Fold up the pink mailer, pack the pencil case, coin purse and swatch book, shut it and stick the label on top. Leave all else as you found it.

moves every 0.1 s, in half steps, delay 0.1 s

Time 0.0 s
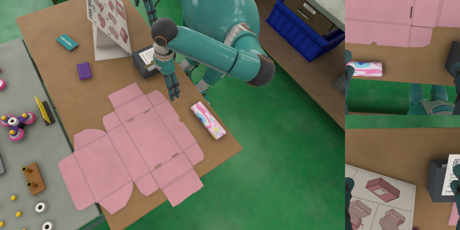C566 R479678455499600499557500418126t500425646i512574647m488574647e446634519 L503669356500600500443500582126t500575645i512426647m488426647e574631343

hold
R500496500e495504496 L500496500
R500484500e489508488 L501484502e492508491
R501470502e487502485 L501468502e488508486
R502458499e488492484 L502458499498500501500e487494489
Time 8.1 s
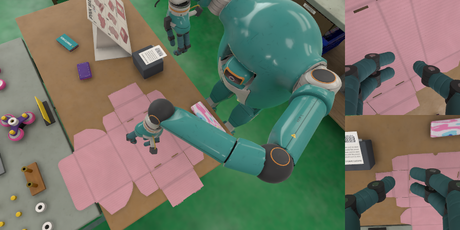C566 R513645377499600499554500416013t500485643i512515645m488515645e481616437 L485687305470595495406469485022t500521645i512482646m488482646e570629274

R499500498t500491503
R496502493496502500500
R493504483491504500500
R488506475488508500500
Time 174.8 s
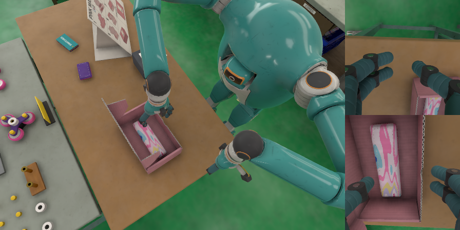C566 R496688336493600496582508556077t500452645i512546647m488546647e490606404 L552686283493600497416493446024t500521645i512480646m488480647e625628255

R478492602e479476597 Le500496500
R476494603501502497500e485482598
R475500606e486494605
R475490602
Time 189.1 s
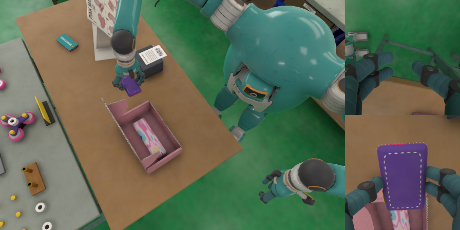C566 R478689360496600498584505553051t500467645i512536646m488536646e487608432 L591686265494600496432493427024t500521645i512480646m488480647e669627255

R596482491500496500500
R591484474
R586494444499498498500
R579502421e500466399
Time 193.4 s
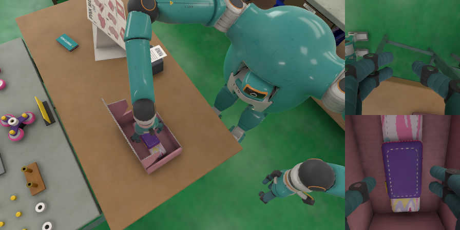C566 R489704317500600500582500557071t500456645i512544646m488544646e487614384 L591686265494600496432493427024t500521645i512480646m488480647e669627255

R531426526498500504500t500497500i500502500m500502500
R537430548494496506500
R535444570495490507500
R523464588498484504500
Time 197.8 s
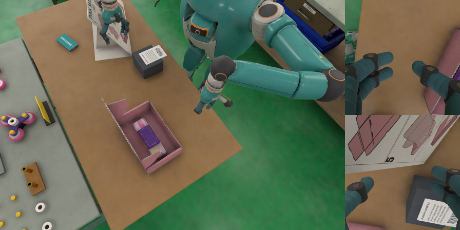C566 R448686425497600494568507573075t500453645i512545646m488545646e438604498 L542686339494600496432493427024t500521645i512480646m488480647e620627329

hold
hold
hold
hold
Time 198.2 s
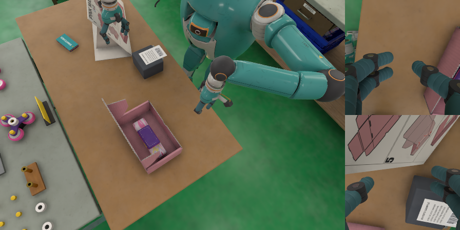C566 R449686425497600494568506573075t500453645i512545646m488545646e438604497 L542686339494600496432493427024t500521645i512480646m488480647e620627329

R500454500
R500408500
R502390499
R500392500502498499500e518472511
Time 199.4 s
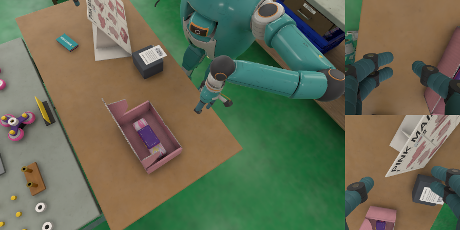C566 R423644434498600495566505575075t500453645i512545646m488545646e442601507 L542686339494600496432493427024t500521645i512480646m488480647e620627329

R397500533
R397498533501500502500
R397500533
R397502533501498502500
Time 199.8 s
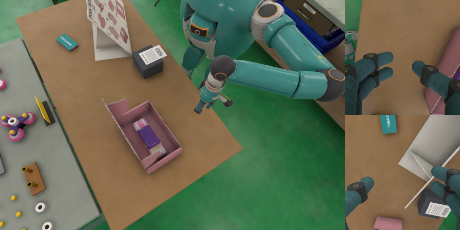C566 R401644441498600496566504575075t500453645i512545646m488545646e441602504 L542686339494600496432493427024t500521645i512480646m488480647e620627329

R397502533
R398506531
R401520529503498501500e487510436
R409538526
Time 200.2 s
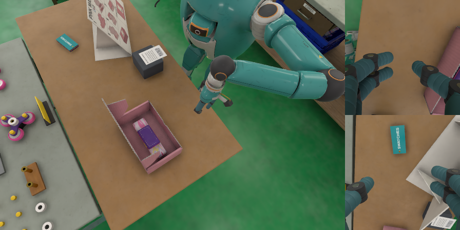C566 R379646449499600497565503576075t500453645i512545646m488545646e438604494 L542686339494600496432493427024t500521645i512480646m488480647e620627329

R431566521
R454592512
R476604507
R491608500
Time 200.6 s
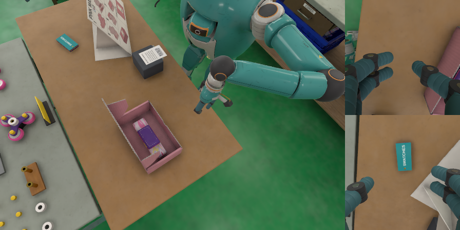C566 R368667452499600498565502576075t500453645i512545646m488545646e434612489 L542686339494600496432493427024t500521645i512480646m488480647e620627329

R499608498500498500500
R500608500
R500610500e494530506
R500602500
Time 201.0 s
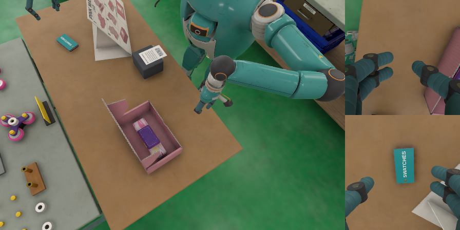C566 R368687452499600498564502577075t500453645i512545646m488545646e432620491 L542686339494600496432493427024t500521645i512480646m488480647e620627329

R502562499
R501522502
hold
hold
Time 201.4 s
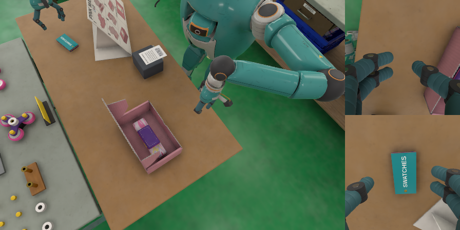C566 R368695452499600498564502577075t500453645i512545646m488545646e431622491 L542686339494600496432493427024t500521645i512480646m488480647e620627329

R521530481
R542560465500498500500
R539576471
R520576486
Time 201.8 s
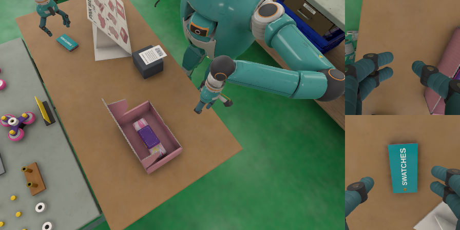C566 R374705447499600498563502577075t500453645i512545646m488545646e431624491 L542686339494600496432493427024t500521645i512480646m488480647e620627329

R507570496
R502556499
R502536499
R500520500
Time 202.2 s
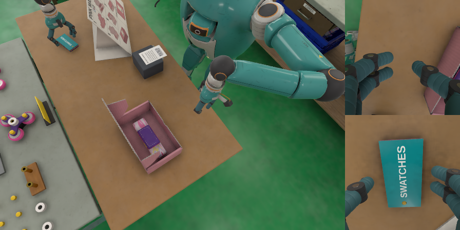C566 R375717447499600498563502577075t500453645i512545646m488545646e430630489 L542686339494600496432493427024t500521645i512480646m488480647e620627329

R500514500
R500514500
hold
hold
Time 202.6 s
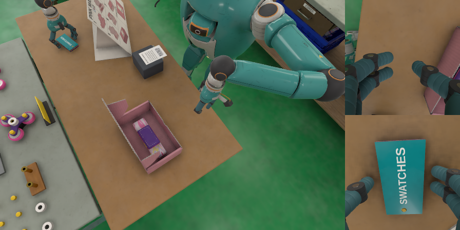C566 R375720447499600498563502577076t500453645i512546646m488546646e430631489 L542686339494600496432493427024t500521645i512480646m488480647e620627329

Rt500500501
hold
Rt500505501i500495501m500495501
Rt500512500i500487500m500487500
hold
Rt500511500i500488500m500488500
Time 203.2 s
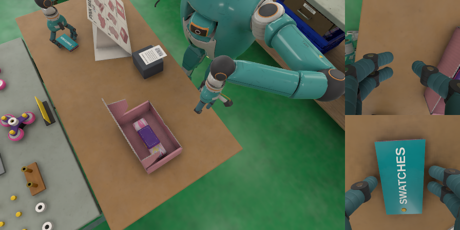C566 R375720447499600498563502577057t500462646i512537646m488536646e430631489 L542686339494600496432493427024t500521645i512480646m488480647e620627329

Rt500503499i500498500m500498500
Rt500514497i500490499m500490499
Rt500526492i500481495m500481495
Rt500533489i500474493m500474493
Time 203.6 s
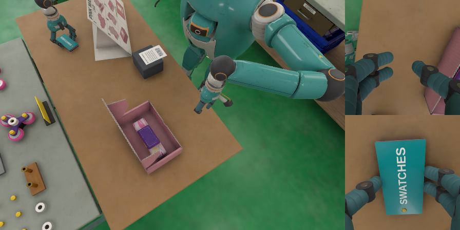C566 R375720447499600498563502577050t500467645i512534646m488534646e430631489 L542686339494600496432493427024t500521645i512480646m488480647e620627329

Rt500531489
Rt500533488i500472492m500472492
R500500500
R500490500
R500476500
R500454500
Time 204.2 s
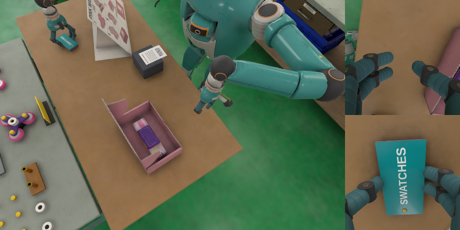C566 R375717447499600498563503577049t500467645i512533646m488533646e430630489 L542686339494600496432493427024t500521645i512480646m488480647e620627329

R500436500
R499418498e509458511
R500408500
R500400500497500499500
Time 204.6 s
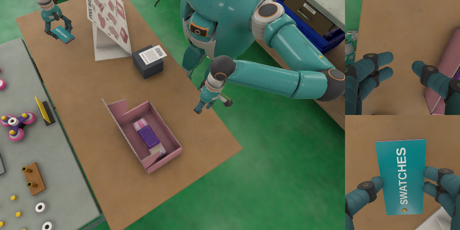C566 R375701447499600498563503577049t500467645i512533646m488533646e431622492 L542686339494600496432493427024t500521645i512480646m488480647e620627329

R500394500
R498392501497500499500
R500392500497500499500
R500392500497502499500
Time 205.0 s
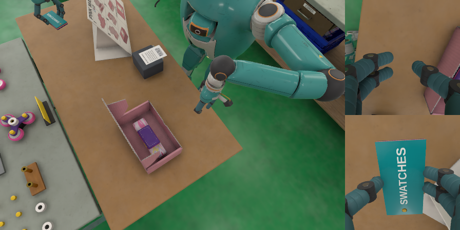C566 R375678447499600495563505577049t500467645i512533646m488533646e434615496 L542686339494600496432493427024t500521645i512480646m488480647e620627329

R502392499496502498500
R505394497495500498500e512462489
R515396494496500500500e515460494
R539408487493502499500
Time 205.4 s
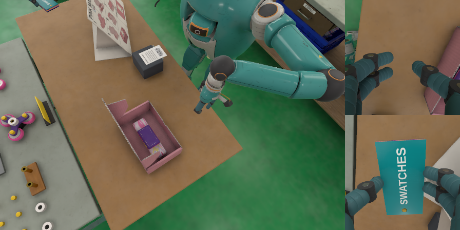C566 R377655446499600491564507577049t500467645i512533646m488533646e436607495 L542686339494600496432493427024t500521645i512480646m488480647e620627329

R563428478492502498500
R583458471490502499500
R593480466489502497500
R599494464489502497500
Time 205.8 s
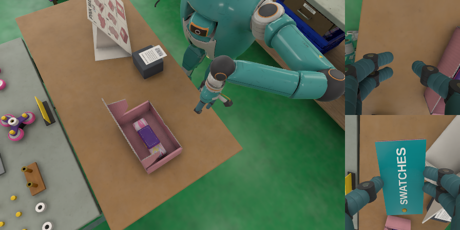C566 R393645440500599484565512575049t500467645i512533646m488533646e440604504 L542686339494600496432493427024t500521645i512480646m488480647e620627329

R601500463487500498500
R601504463487500498500
R601504463488502495500
R601504463488502495500
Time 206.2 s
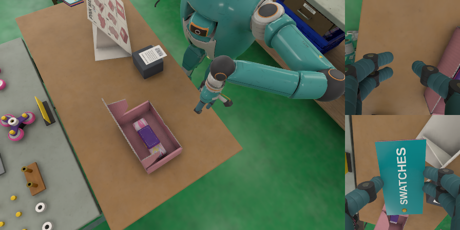C566 R417645431500597475566519573049t500467645i512533646m488533646e442605513 L542686339494600496432493427024t500521645i512480646m488480647e620627329

R600502462487502498500e509494516
R600502462487502498500
R601502463489500497500
R601504463489500497500
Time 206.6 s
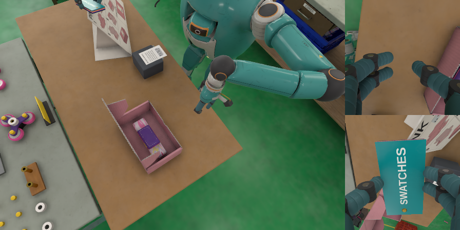C566 R439646422501594467567524570049t500467645i512533646m488533646e443604515 L542686339494600496432493427024t500521645i512480646m488480647e620627329

R593502466489502497500
R559500478
R521500493496500498500
hold
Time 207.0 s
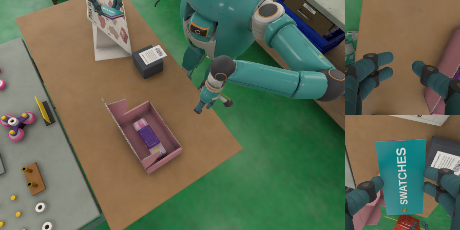C566 R450646418501593463568527568049t500467645i512533646m488533646e443603513 L542686339494600496432493427024t500521645i512480646m488480647e620627329

hold
hold
hold
R499500498
R499500498
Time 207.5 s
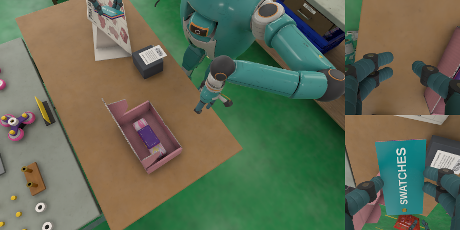C566 R449646418502593462568527568049t500467645i512533646m488533646e443603513 L542686339494600496432493427024t500521645i512480646m488480647e620627329

hold
hold
B500501500
B501504498
B501508496
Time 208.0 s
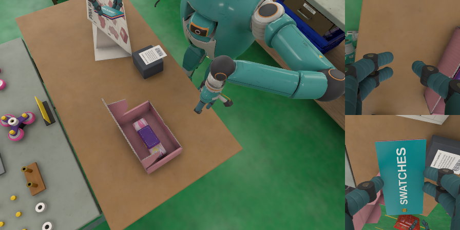C566 R450646418502593462568527568049t500467645i512533646m488533646e443603513 L542686338494600496432493427024t500521645i512480646m488480647e620627329

B502512494
B503516492
B504520490
B504524489
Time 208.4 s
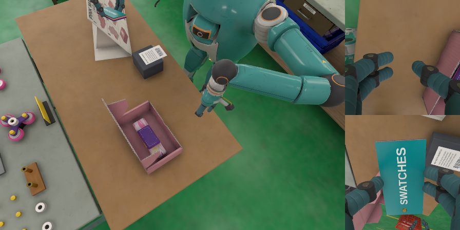C566 R453646416501593462570527567049t500467645i512533646m488533646e449603510 L544686334494600496430493428024t500521645i512480646m488480647e621627322

B504527487
B505529486
B505532484
B506534483
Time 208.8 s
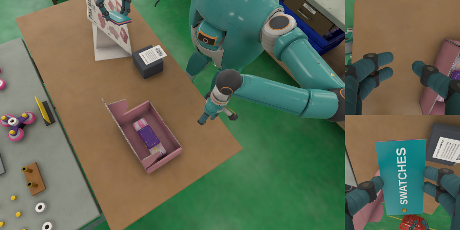C566 R459646410499593462572527564049t500467645i512533646m488533646e459603505 L546686325494600496428493431024t500521645i512480646m488480647e623627310

B506536482
B507537482
B507538482
B507538481
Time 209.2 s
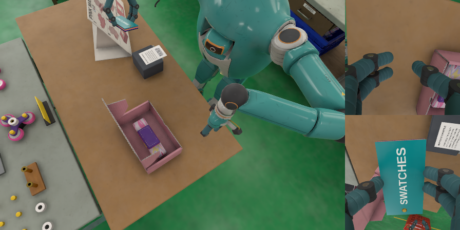C566 R466646403497593462576527560049t500467645i512533646m488533646e471603498 L549686313494600496424493435024t500521645i512480646m488480647e624627294

B507538481
B506538481
B506538482
B506536482
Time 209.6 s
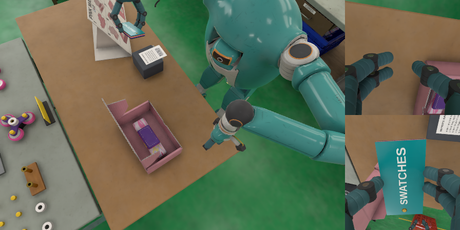C566 R473646395495593462579527555049t500467645i512533646m488533646e484603490 L551686301494600497420493440024t500521645i512480646m488480647e625627278

B506534483
B506532484
B505529486
B504526487
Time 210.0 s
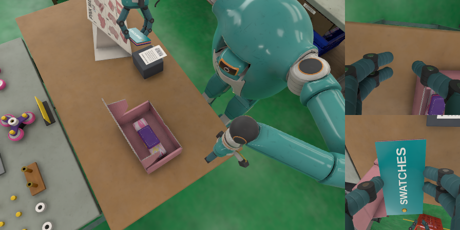C566 R479646388493593463582527551049t500467645i512533646m488533646e494603483 L552686290493600497418493444024t500521645i512480646m488480647e625627264

B504523489
B504519491
B503515492
R498500501 B502512494
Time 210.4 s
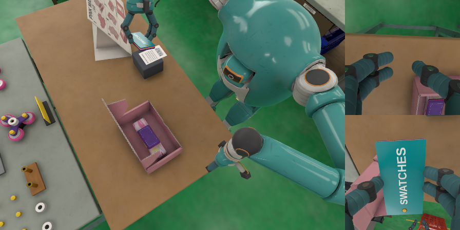C566 R482646384492593463583526549049t500467645i512533646m488533646e500603478 L552686284493600498416493446024t500521645i512480646m488480647e624627255

B501508496
hold
hold
hold
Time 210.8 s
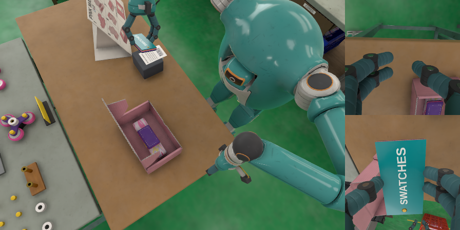C566 R483646383492593463583527548049t500467645i512533646m488533646e501603477 L552686283493600498416493447024t500521645i512480646m488480647e624627253

R507526468504500500500
R518550430511498499500
R521562415515498498500
R520560417513500499500
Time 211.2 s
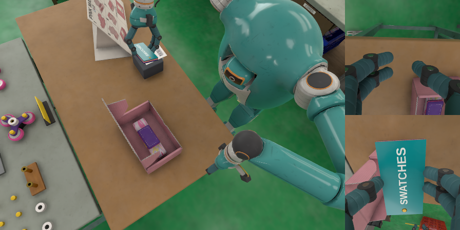C566 R486656370493595471583522551049t500467645i512533646m488533646e496599464 L552686282493600497416493447024t500521645i512480646m488480647e624627253

R520560422513498499500e474478393
R520558422512498500500e481482389
R521558419512498500500
R521560419513498499500
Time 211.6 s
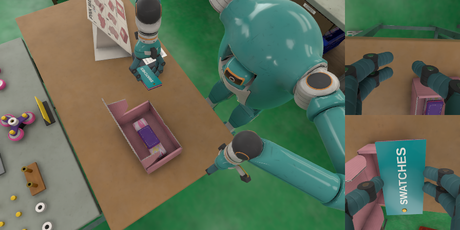C566 R490667355494598479583517554049t500467645i512533646m488533646e491596440 L552686283493600497416493447024t500521645i512480646m488480647e624627253

R521560419513498499500
R521558419512500500500
R521558419512500500500
R519560420512498500500
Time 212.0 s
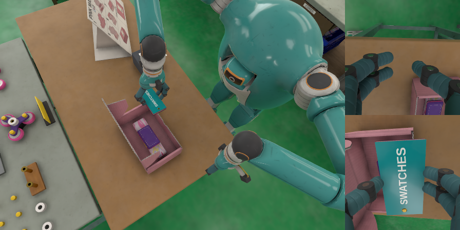C566 R494680338495599489583510556049t500467645i512533646m488533646e490600414 L552686283493600497416493447024t500521645i512480646m488480647e624627253

R519560420511498499500e520536390
R519556425511498499500e528538399
R513534454e517530437
hold
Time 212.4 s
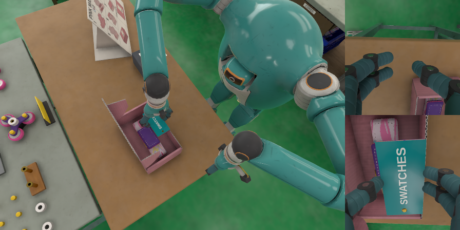C566 R497691323496600497582505557049t500467645i512533646m488533646e494608394 L552686282493600497416493447024t500521645i512480646m488480647e624627253

hold
R499500503t500532489
hold
hold
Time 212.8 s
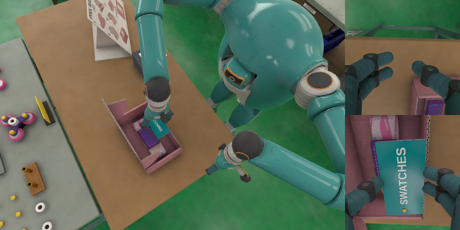C566 R497691323496600496582505557049t500467645i512533646m488533646e494608395 L552686283493600497416493447024t500521645i512480646m488480647e624627253

R481520488502500496500
R465540474505502493500
R465552474505502493500
R475546480
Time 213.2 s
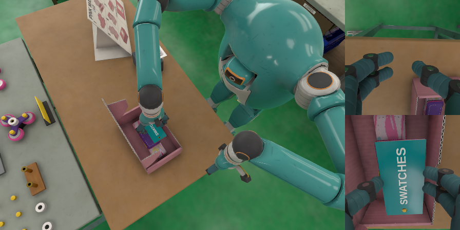C566 R492698319500600499583500556049t500467645i512533646m488533646e494616390 L552686283493600497416493447024t500521645i512480646m488480647e624627253

R484542488
R489536493
R494530497
R496524498
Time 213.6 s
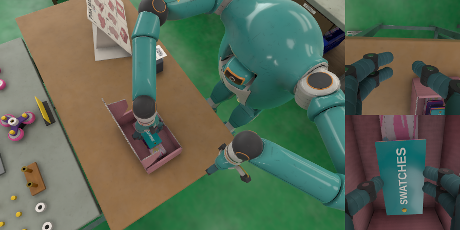C566 R489706317500600499582500557049t500467645i512533646m488533646e494622387 L552686283493600497416493447024t500521645i512480646m488480647e624627253

R499518498
R500516500t500525493i500479495m500478495
R500510500502500499500t500509499i500493499m500492499
R500504500t500499500i500501500m500501500
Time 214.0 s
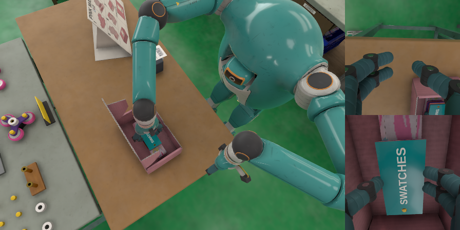C566 R489709317500600500582500557051t500466645i512534646m488534646e494625386 L552686283493600497416493447024t500521645i512480646m488480647e624627253

R500500500500500500500t500498500i500502500m500502500
Rt500498500i500503500m500503500
Rt500497500i500504500m500504500
Rt500492500i500508500m500508500
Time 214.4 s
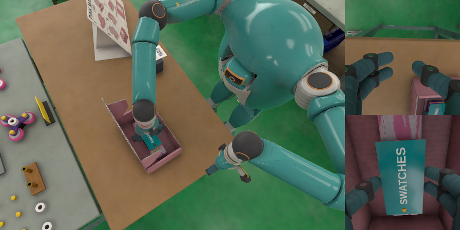C566 R489709317500600500582500557058t500462645i512538646m488538646e494625386 L552686283493600497416493447024t500521645i512480646m488480647e624627253

Ri500506500m500506500
Rt500495500
hold
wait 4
R500492500 L487496489503514505500t500509500i500491500m500491500
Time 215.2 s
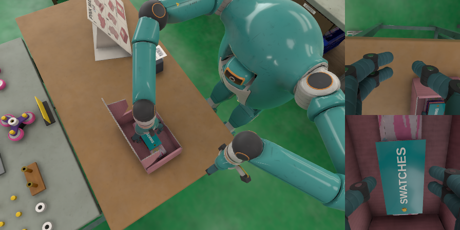C566 R489709317500600500582500557069t500456645i512542646m488542646e494625386 L552686283493600497416493447024t500521645i512480646m488480647e624627253

R500482500 L475494480507528512500t500517500i500483500m500483500
R500476500 L472494475508534514500t500524500i500476500m500476500
R502476499 L472494475508534514500t500521500i500478500m500479500
R503470501 L469492474508534514500
